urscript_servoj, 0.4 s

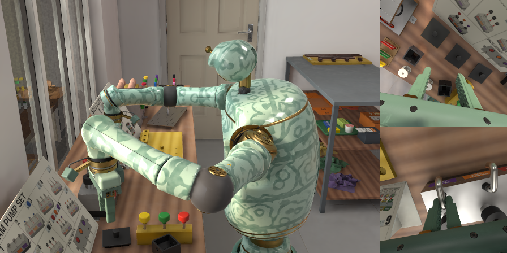R joints 92 30 -72 86 126 -129 -84, 564 -162 125, 1 0 -100, -7 100 0, 10. L joints 130 71 -102 103 -124 128 16, 459 403 227, 0 0 -100, 50 -87 0, 47. Torso joints 252. Base. Camera 213 1276 807, 4 -93 -37, -100 -5 0
servoj([1.6049, 0.5217, -1.2522, 1.5076, 2.2067, -2.2447, -1.4670]) # right
rq_move(231) # right
servoj([2.2622, 1.2452, -1.7770, 1.8000, -2.1566, 2.2376, 0.2871]) # left
rq_move(145) # left
set_torso([0.252])
set_base([0.000, 0.000, 0.0000])

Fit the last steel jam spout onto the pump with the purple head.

servoj([1.5448, 0.5199, -1.2379, 1.5061, 2.1353, -2.2079, -1.5029]) # right
rq_move(255) # right
servoj([2.2618, 1.2443, -1.7771, 1.7988, -2.1564, 2.2372, 0.2869]) # left
set_base([0.000, 0.000, -0.0001])
